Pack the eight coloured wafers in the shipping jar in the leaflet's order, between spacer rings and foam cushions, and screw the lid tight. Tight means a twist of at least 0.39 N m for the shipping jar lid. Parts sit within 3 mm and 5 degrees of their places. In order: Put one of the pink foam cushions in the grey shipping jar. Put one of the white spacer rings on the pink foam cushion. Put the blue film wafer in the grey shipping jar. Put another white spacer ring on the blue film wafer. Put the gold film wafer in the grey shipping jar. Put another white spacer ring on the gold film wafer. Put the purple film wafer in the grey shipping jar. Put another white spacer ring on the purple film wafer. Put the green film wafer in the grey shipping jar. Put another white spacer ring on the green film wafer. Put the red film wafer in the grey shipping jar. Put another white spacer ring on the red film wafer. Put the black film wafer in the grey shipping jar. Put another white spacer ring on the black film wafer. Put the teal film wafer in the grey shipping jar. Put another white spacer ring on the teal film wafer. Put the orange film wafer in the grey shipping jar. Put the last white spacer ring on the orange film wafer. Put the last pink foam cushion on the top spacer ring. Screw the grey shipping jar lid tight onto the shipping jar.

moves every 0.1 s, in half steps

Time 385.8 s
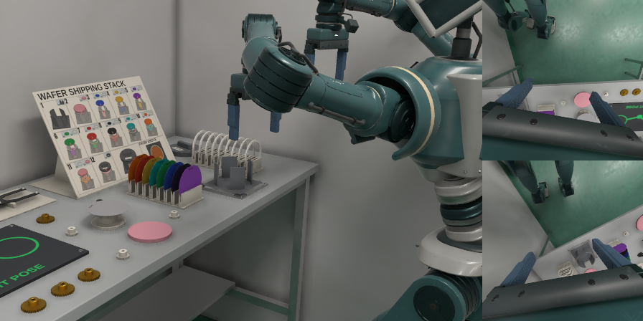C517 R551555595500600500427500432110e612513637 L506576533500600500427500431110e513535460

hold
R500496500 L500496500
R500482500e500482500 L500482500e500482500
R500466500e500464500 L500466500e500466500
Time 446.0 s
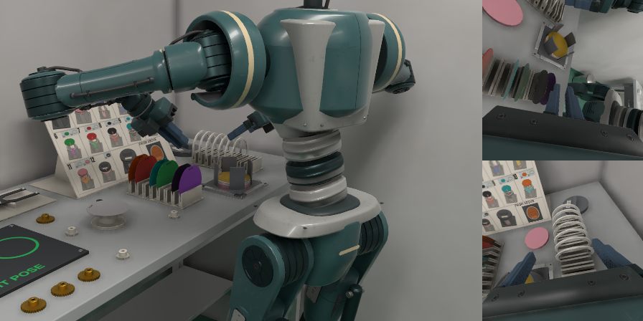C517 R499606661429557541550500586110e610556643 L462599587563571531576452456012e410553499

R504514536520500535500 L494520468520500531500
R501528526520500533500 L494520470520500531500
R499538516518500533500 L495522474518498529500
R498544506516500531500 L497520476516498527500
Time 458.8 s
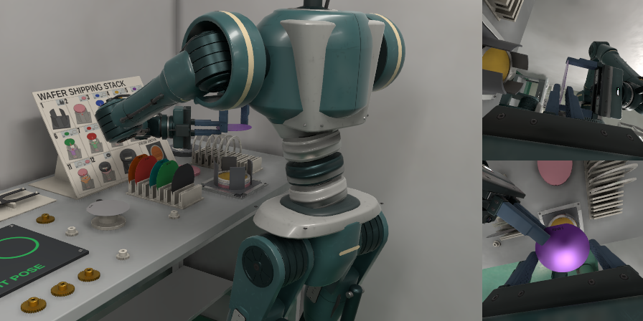C517 R494594623500600500551500586099e563551652 L485595622600500509500400500012e432574545

L466498500500498500500
L442498497
R500510500 L428500494
R500528500502498502500 L432500494
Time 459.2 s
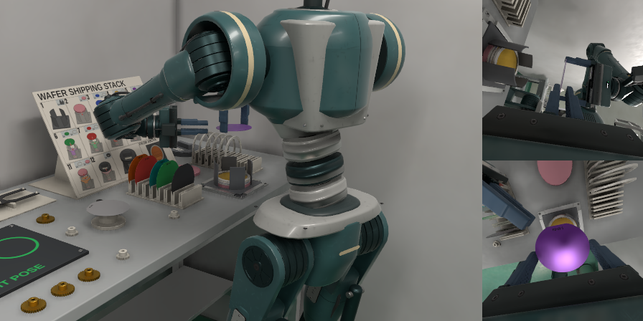C517 R494594623500600500551500586099e563551652 L474594622600500510500400500012e431572546

R500556502502498504500 L454500495
R502586502502500506500 L476500499
R502590502502500504500 L492500500
R502574500504498504500 L498500500
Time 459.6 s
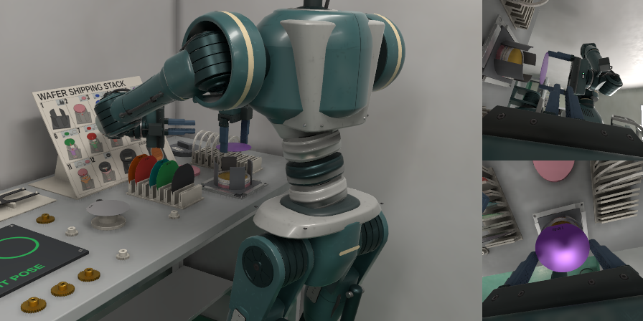C517 R495610623497600502551500586099e566558651 L467594621600500510500400500012e432571547

R500548500
R500524500
hold
hold
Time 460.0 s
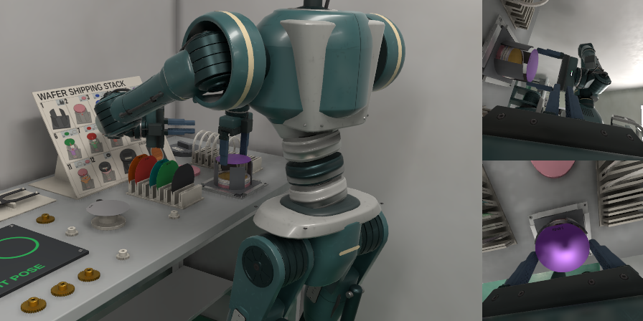C517 R495617623496600503550499587099e567561650 L467594621600500510500400500012e432570547

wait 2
R500502500500502502500
R500508502
R500514500500500502500
R500522500
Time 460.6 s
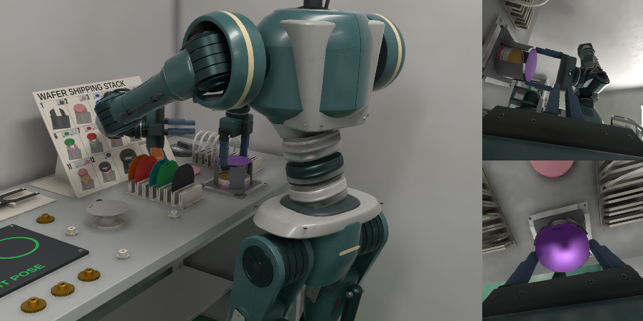C517 R495618624495600503550500586099e567562650 L467594621600500510500400500012e432571547

R500536500
R500548500
R500542500
R500528498
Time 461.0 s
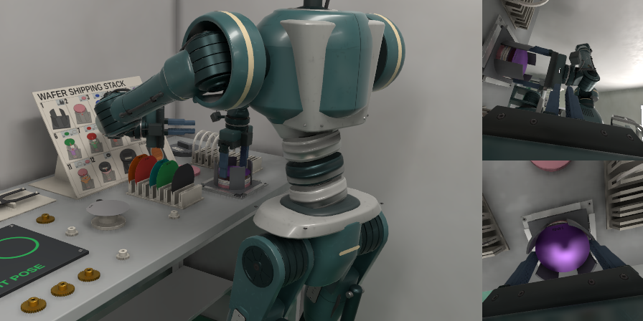C517 R495627624495600503550500586099e568565648 L467594621600500510500400500012e432571547

R500514500
hold
hold
hold
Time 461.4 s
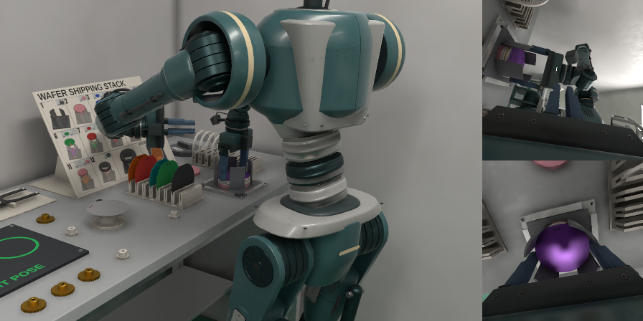C517 R495628624494600503550500586099e568566648 L467594621600500510500400500012e432570547

R500502500500500500511
hold
hold
hold
R500492500 L500500498502500502500
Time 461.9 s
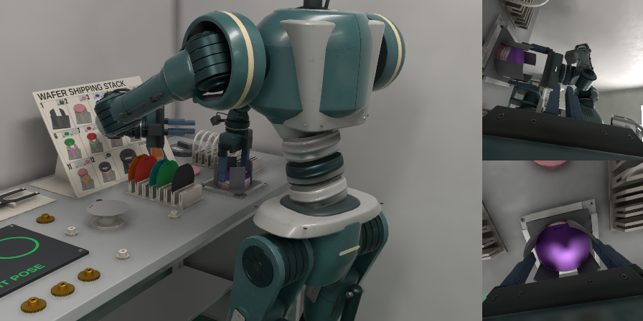C517 R495629624494600503550500586110e568566648 L467594621600500510500400500012e432571547

R500476500 L496500492504500508500
R500454500 L491502482509500516500
R500430500 L486502473513500523500
R501426512504500504500 L482502465518500529500
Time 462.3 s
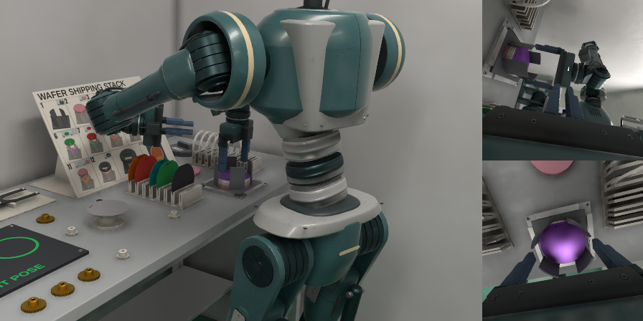C517 R495619624494600503550500586110e568563649 L466595618599510510511401494012e427569542

R498442534511500515500 L480502463518500531500
R499464550515500525500 L480502463520500533500
R499482558516500531500 L480502465520500533500
R499492560518500533500 L480502465518500531500
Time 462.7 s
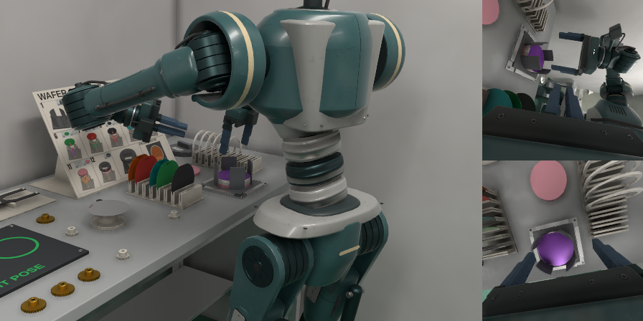C517 R495610631481598511550499586110e577558651 L462595611595529512531407482012e418563530

R500494562518500533500 L478502465518500531500
R497492560518500533500 L478502465518500531500
R499492560518500533500 L478502467520500531500
R500492562520500533500 L480504467520500533500e481468447
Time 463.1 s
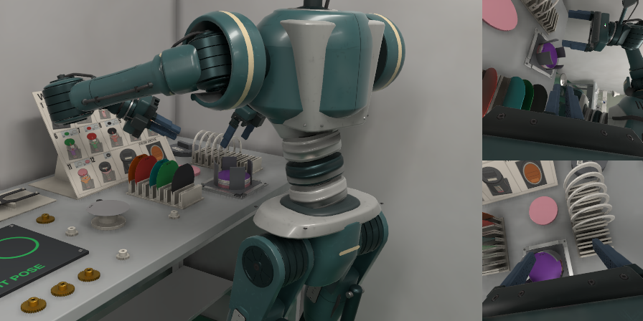C517 R494609645459588524550500586110e592557649 L457595604586548518552420470012e413558518

R500490562520500533500 L480506469518500533500
R499490560518500533500 L480508469518500531500
R501492560518502533500 L480512471520500531500
R501496556520502533500 L480514471518500531500
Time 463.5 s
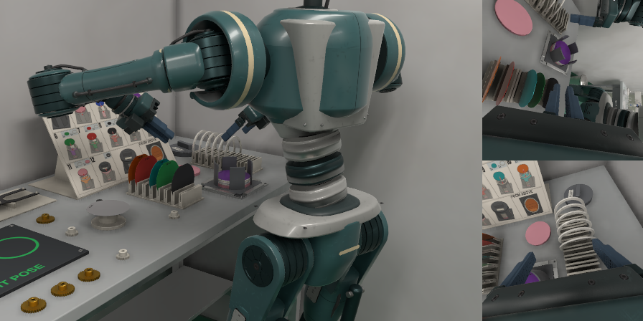C517 R495607658439571535550500586110e603557646 L453597597572564526569439460012e410553507

R501504550520500533500 L482516473518500533500
R500518538518500533500 L485518475520500533500
R499532526518500533500 L485520479520500531500
R499544514518500531500 L485522477518498531500
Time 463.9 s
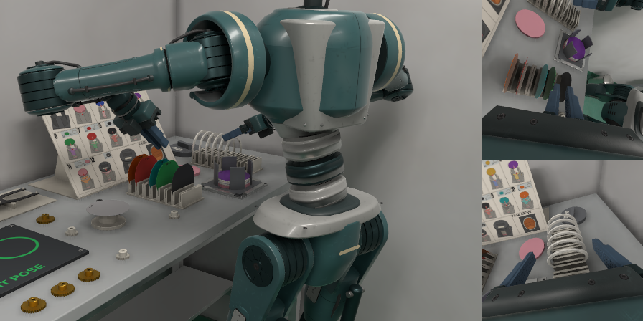C517 R495610668424547545551500586110e609563640 L449601591552576538582467452012e410550497

R498552504518500529500 L487524479518498531500
R496552500518500527500 L489524481518500531500
R496548498516500527500 L489526485518500529500
R500540500513500519500e497598406 L496532492513500523500
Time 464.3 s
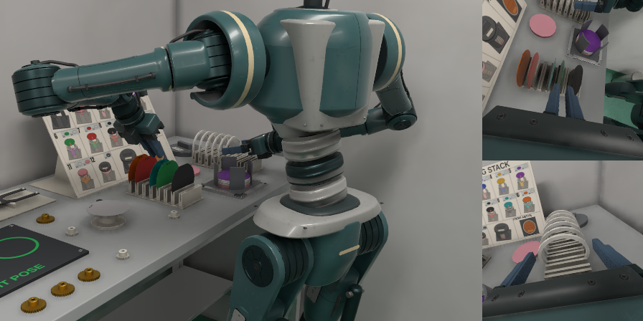C517 R494621668416525548550500587110e610583627 L446606587534581548587493450012e411548488

R504528500507502510500e496568426 L504536508509500512500
R504512502504502504500 L513538521502500504500
L513540525e496516536
L511534521
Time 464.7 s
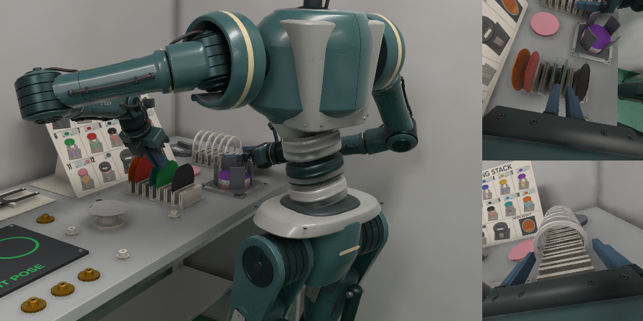C517 R495626668416520550551499586110e609592617 L448614590529581551587500450012e411552492

L505520514
L502510506
hold
hold
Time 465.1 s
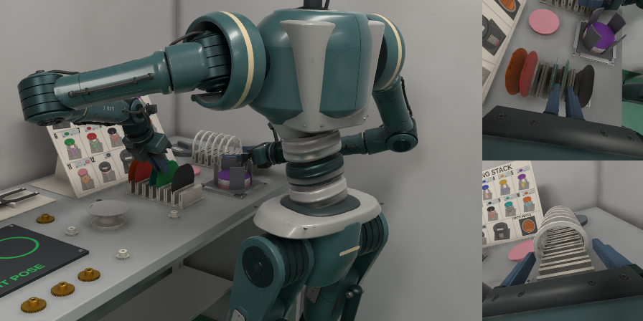C517 R495625668416520550551499586110e609592617 L449617592529581551587500450012e411553495

hold
R498498500
R496496500498500502500
hold
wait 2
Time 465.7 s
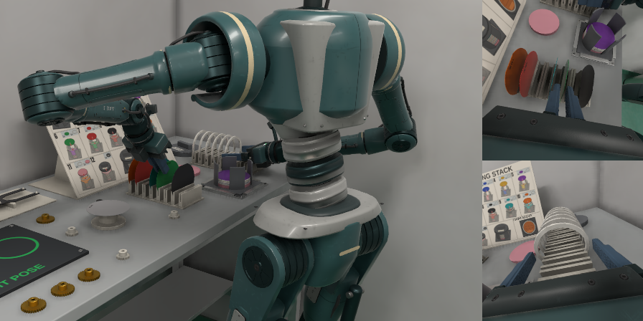C517 R495625668415519550551500586110e609592617 L449617592529581551587500450012e411553495

R500500500500500500485 L500500500500500500488
hold
hold
hold
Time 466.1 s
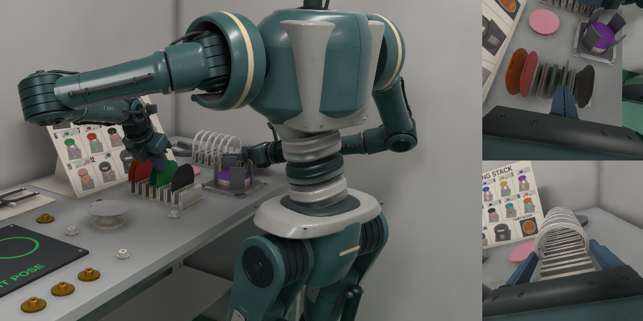C517 R495625668415520550551500586098e609592617 L448617592529581551587500450000e411553495

R500490500 L502490500
R500472500 L502476500
R500454498500498498496 L500456500
R502442494498500494500 L500438498
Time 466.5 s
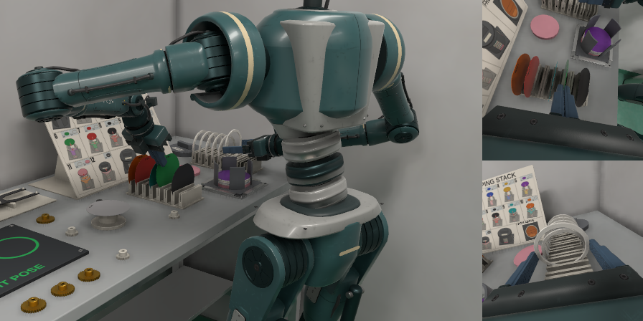C517 R494619668415520549550500586098e611587622 L448613592529581551587500450000e411552494

R499448486491500484500 L502424498500500498500
R501470478485500475500 L504414498498500494500
R502486472480500467500 L508424498491500486500
R502490470480500465500 L516452495485502477500
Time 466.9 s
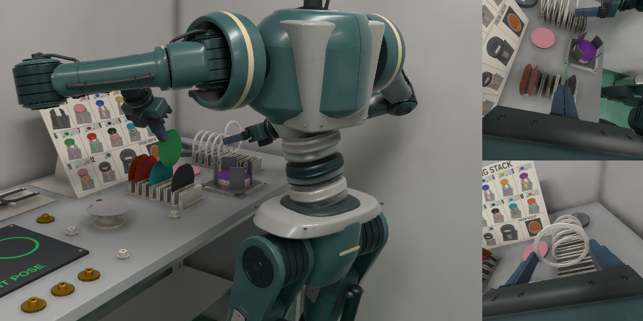C517 R494611663421540547551500586098e611571636 L450594591534581548587492450000e410546493

R502490468480500465500 L520478495482502471500
R502490466478498465500 L520492495482500469500
R502490466478498465500 L520498493482500467500
R502488466480500465500 L520498495482500467500
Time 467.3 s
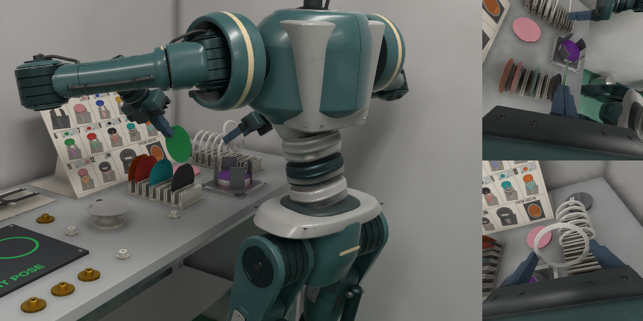C517 R495608656434565538551500586098e606562643 L454593590553576537581466453000e409547496

R502490464480500465500 L520498495482500469500
R502494464480500465500 L520500495480500469500e499506516
R504496462478500465500 L520498495480502469500
R504500462480500465500 L518498495482502469500
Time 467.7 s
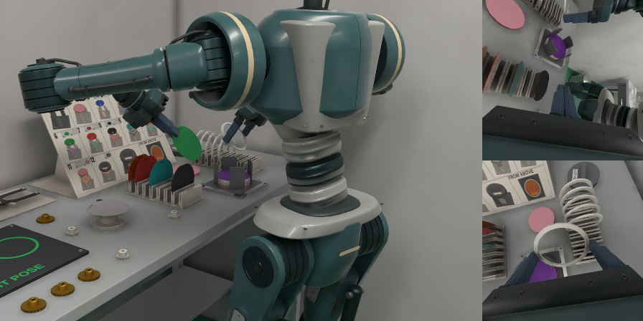C517 R495607648453584527551500586098e596559648 L459592589570566527570442459000e409549500

R502502462480500467500 L518498495482500469500
R502506460480500467500 L518496495482500469500
R502510458480500465500 L518496495480500469500
R501514456480500465500 L518498495480500467500
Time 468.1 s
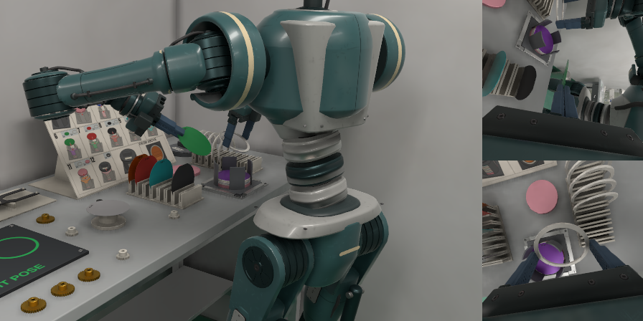C517 R496609639476596513551500586098e583559651 L462592588584551519554422469000e410553503

R501518456482500467500 L518498495482500471500
R501520454482500467500 L516496495485500475500
R501520454480500467500 L510496497489500481500
R501520454480500467500 L504500498495500488500
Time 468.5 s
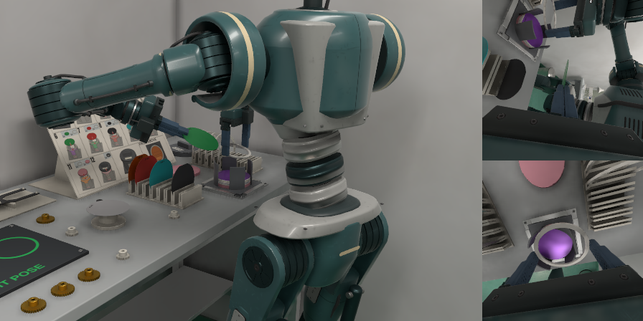C517 R496613630500600499551501586098e570561650 L465591587592538514540411477000e411557505

R502518460484500471500 L502500500
R500514468487500477500
R501508480491500484500
R501504490496500492500 L500500500498500500500
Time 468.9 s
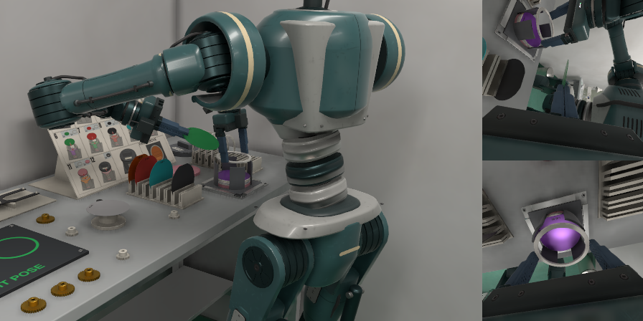C517 R496615624516598491551500586098e560563648 L465591587592537514539411477000e411558505

R500502494
hold
hold
hold
R500502500498502496500
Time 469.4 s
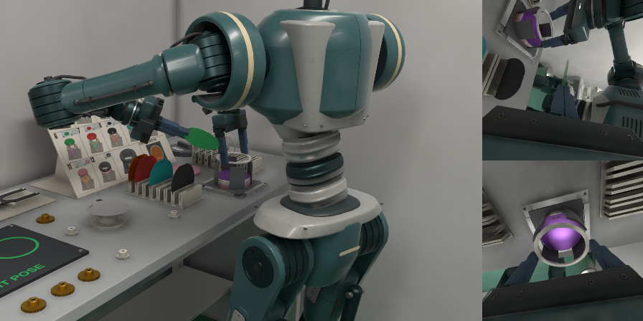C517 R496616623516598490551500586098e560563648 L465591587592537514539411478000e411558506

R500506498498502494500
R498514498498500496500
R500522500
R500536500
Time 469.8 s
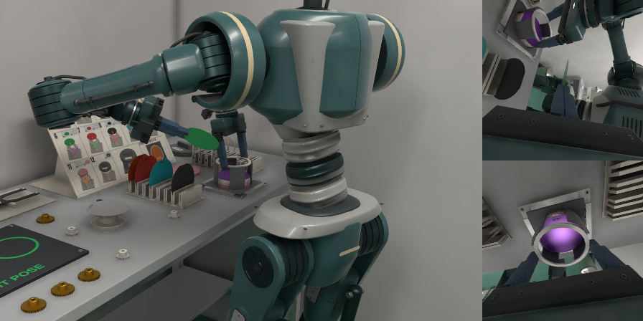C517 R496619623519598489551500586098e559564647 L465591587592537514539411478000e411558506

R500548500
R500544500
R500530500
R500514500
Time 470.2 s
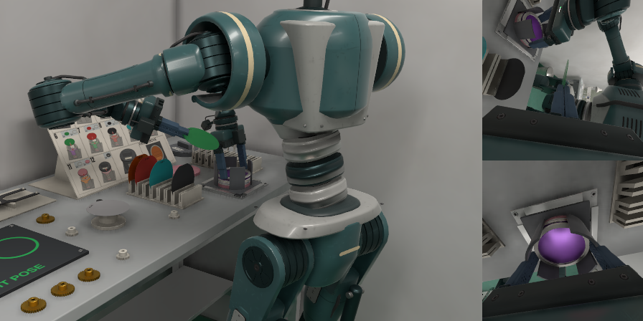C517 R496627623519598489551500586098e559568646 L465591587592537514539411478000e411558506

hold
hold
hold
R500500500500500500512
hold
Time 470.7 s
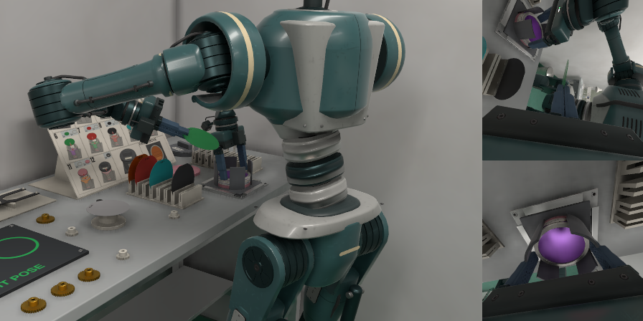C517 R496628623518598489551500586104e559568646 L465591587592537514539411478000e411558506

hold
hold
R500490500
R500476500
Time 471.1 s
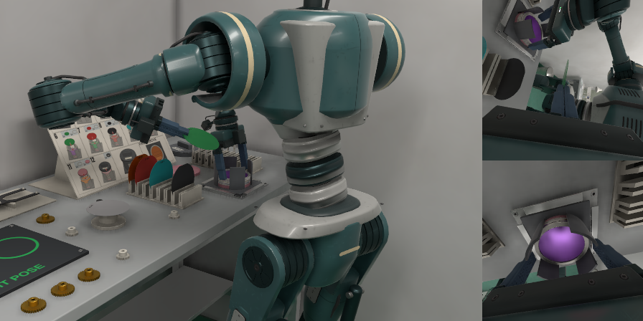C517 R496626623518598489551500586110e559568646 L465591587592537514539411478000e411558506

R500454500
R500434500502500502500
R498416502504500506500e503460516 L502500502500500498500
R496406502509500514500e507454518 L504502506498500492500
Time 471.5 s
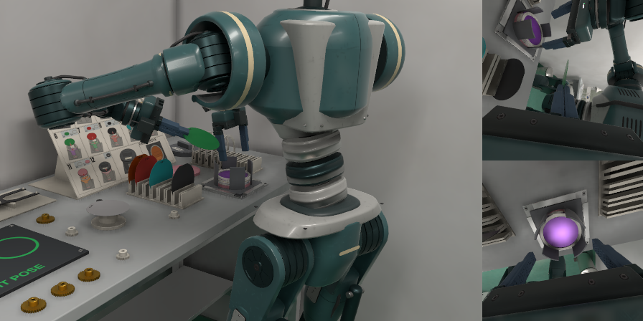C517 R496614623516598490551500586110e559562648 L465591587592536514539411478000e411558506

R496404502511500517500e513442521 L507504510491500486500
R496406502511500519500e515436521 L507506516487500479500
R496418502509500518500e513446515 L509506520484502473500
R498442502507500512500 L511508521482502469500
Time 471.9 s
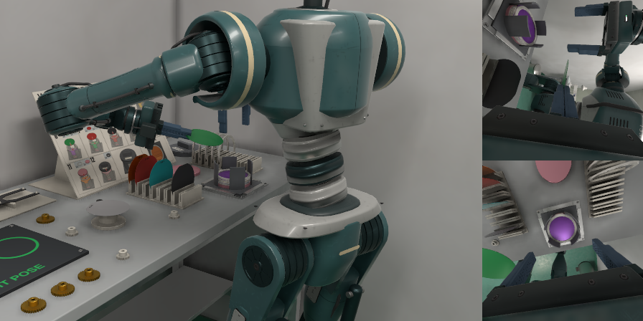C517 R495594623503600498551500586110e562550652 L467592590597524511525404485000e413562511

R498466502502500506500 L513508525480500469500
L516508531480500469500
R500498500500500500500 L523504547485500475500
L538504568491500484500
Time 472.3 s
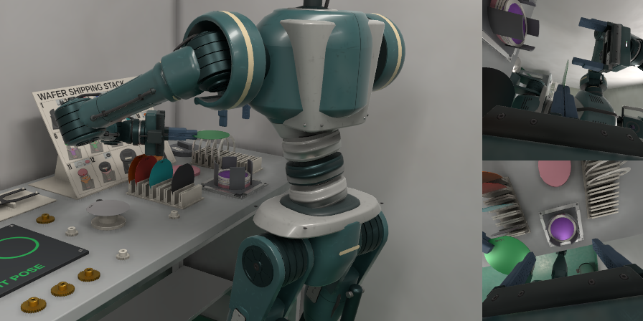C517 R495589623500600500551500586110e563548653 L471594597600503509503400498000e418569521

L549500581496500492500
L551500587
L547500581
L544500574
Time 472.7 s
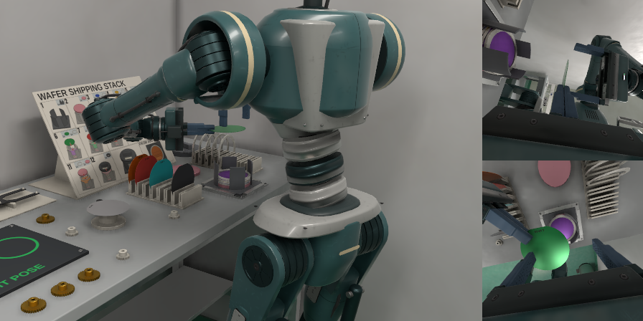C517 R495589623500600500551500586110e563548653 L482594617600500508500400500000e427573539

L533500552
L518500529
L505500510
hold
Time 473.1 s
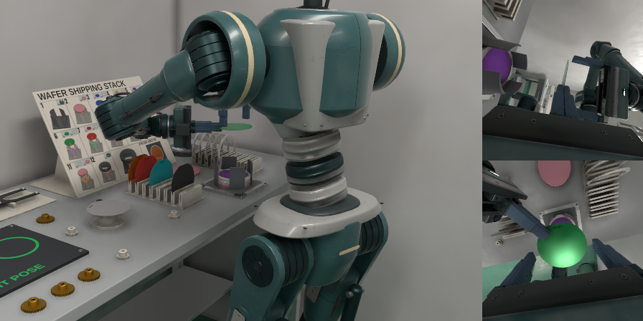C517 R495589623500600500551500586110e563548653 L486594622600500509500400500000e432573546

hold
hold
R500508498
R500514496
R500516496
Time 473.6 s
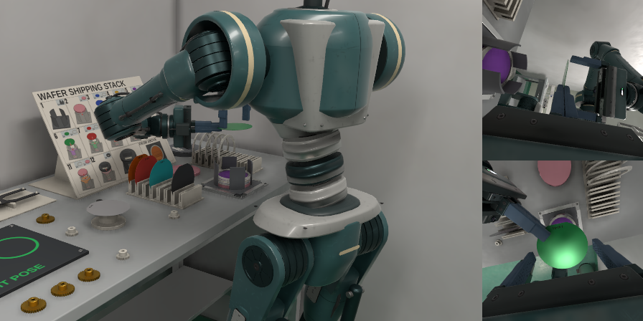C517 R495591623500600500551500586110e563549653 L486594622600500509500400500000e432573546

R498516498
hold
R500504500
hold
hold
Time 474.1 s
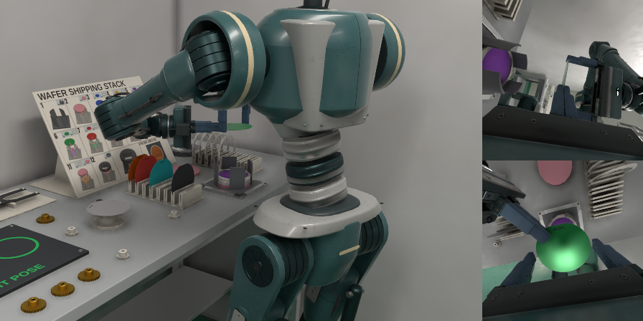C517 R495593623500600500551500586110e563550652 L486594622600500509500400500000e432573546

R500500500500500500487
hold
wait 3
R500498498500500500497
hold
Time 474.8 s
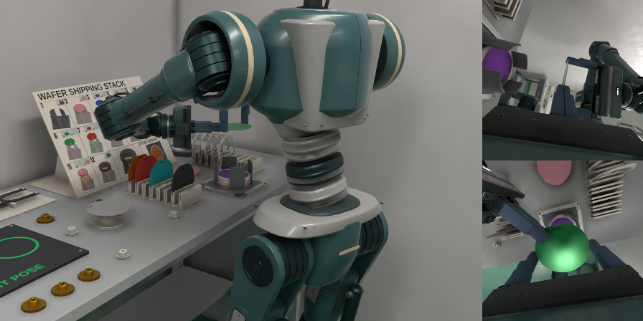C517 R495593623500600500552500586099e563550652 L485594622600500509500400500000e432573546

L500500502
hold
L500500502500498500512
hold
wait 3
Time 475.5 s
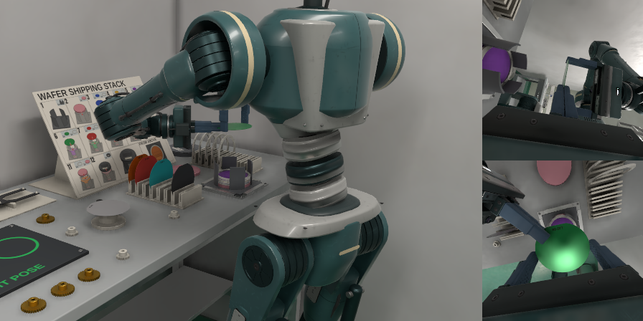C517 R495593623500600500552500586099e563550652 L485594622600500509500400500000e432573546

hold
hold
hold
L494500500
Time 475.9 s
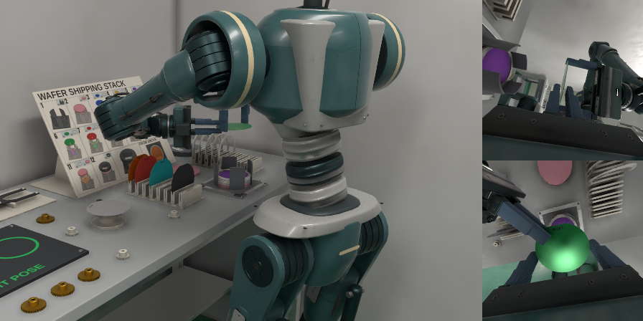C517 R495593623500600500551500586099e563550652 L485594622600500509500400500012e432573545

L482500499
L462500496
L438502496
R500508500 L428502494
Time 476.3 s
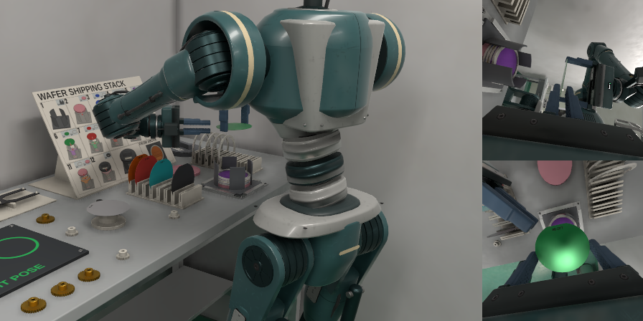C517 R495593623500600500551500586099e563550652 L475594622600500510500400500012e431572546

R500518500500498502500 L434500494
R500538502 L454500497
R500560502502498504500 L476500499
R500576500504500506500 L492500500
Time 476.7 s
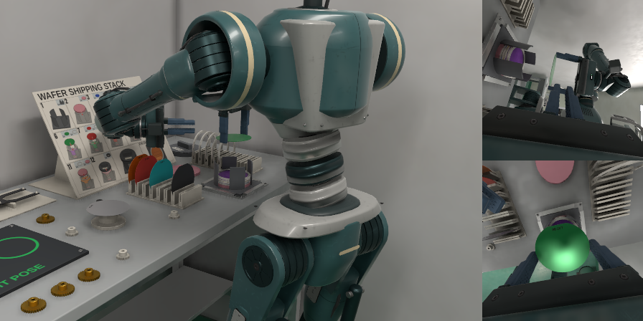C517 R495603623498600501550500586099e564554652 L467594621600500509500400500012e431570547

R500578500504500506500
R500566500 L500500500
R500546502502498502500
R500528500
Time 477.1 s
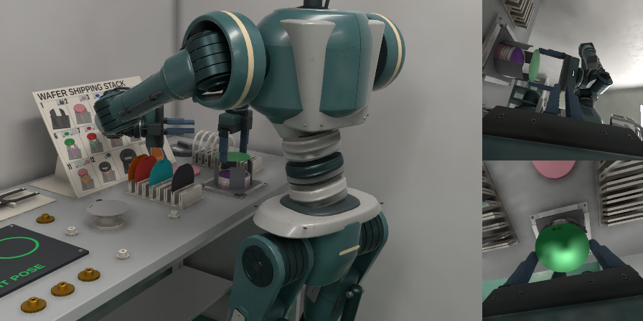C517 R495616623496600503550499587099e566560650 L467594621600500509500400500012e431570547

R500514500500500502500
hold
hold
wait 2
R502502502502500500500
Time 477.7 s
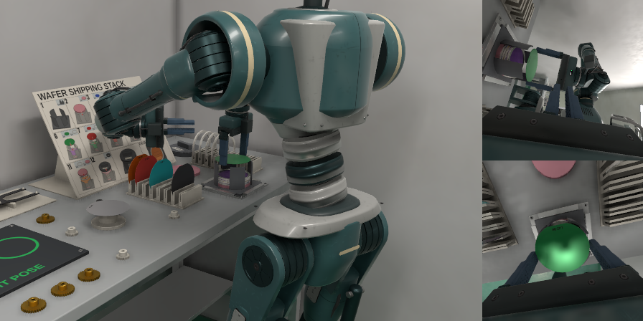C517 R494617623495600503550500587099e567561650 L467594621600500509500400500012e431570547

R502506502502502500500
R502512502502502500500
R500520500
R500532500
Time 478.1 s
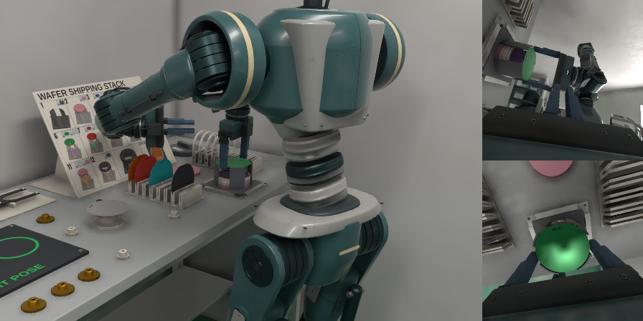C517 R495620624495600505551499586099e567562650 L467594621600500509500400500012e431570547

R500542500
R500538500
R500526500
R500512500
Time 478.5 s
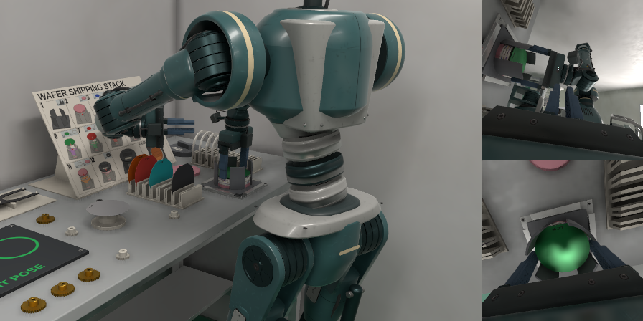C517 R495627624495600504551499586099e567565648 L467594621600500509500400500012e431570547

hold
hold
hold
hold
hold
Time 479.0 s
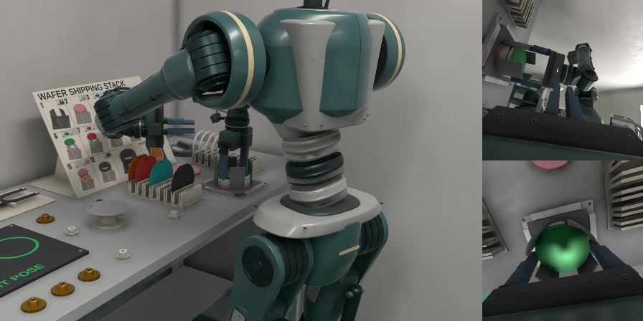C517 R495627624495600504551499586099e567565648 L467594621600500509500400500012e431570547

R502502500500500500511
hold
hold
hold
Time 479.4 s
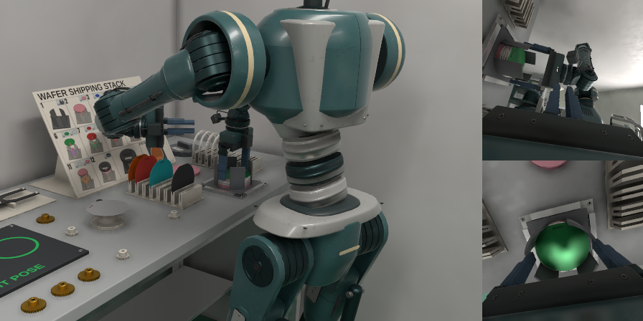C517 R495627624495600504551499586110e568565648 L467594621600500509500400500012e431570547

R498498500
R498482500 L496500496502500506500
R500462500 L489502491507500512500
R500438502502500502500 L479502483511500519500
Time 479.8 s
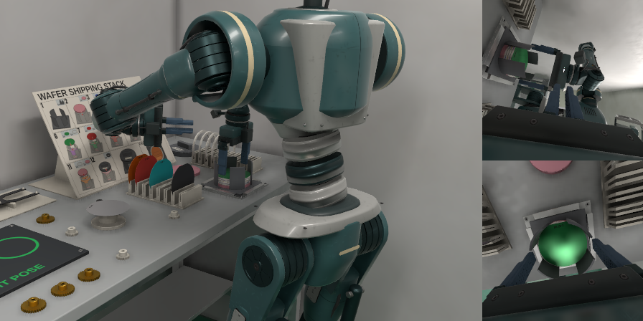C517 R495622624495600504551499586110e567563649 L465594619599505509505400497012e430569546

R499422510502500504500 L471502476516500527500e460470466
R496434536509500514500 L466502474520500531500
R492460563515500525500 L464504472520500531500
R490482579518500531500 L466504474518500531500
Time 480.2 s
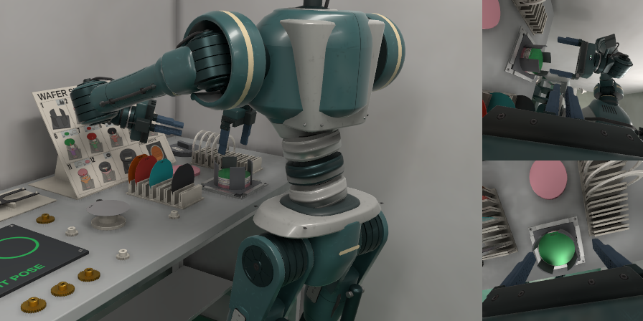C517 R494610631485598511551499586110e573557651 L459595614597523511525404485012e421563538

R491488583518500533500 L465502476518500533500
R491492581518498535500 L464504474520500533500
R491492581520498535500 L464502474520500531500
R491490583520500535500 L464502474518500531500
